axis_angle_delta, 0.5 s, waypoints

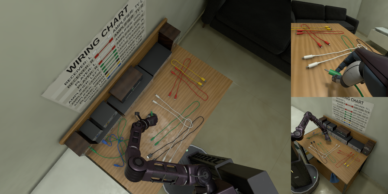R 140 -548 66, -16 -47 -87, -95 32 0, 1, tips 13 29 104, 13 50 106, 5 37 54, -8 34 49, -18 34 44. Base. Camera 242 -400 1240, -9 -23 -97, -92 39 0

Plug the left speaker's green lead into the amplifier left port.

position: 1.9 -4.0 -1.0; rotation: 0.00 0.00 1.00 32.4; gripper: 0.0; thumb: 0.1 0.9 -0.3; index: 0.1 -0.8 -0.3; middle: 0.0 0.0 0.0; ring: 0.0 0.1 -0.1; little: 0.0 0.1 -0.1
base: 0.0 0.0 0.0
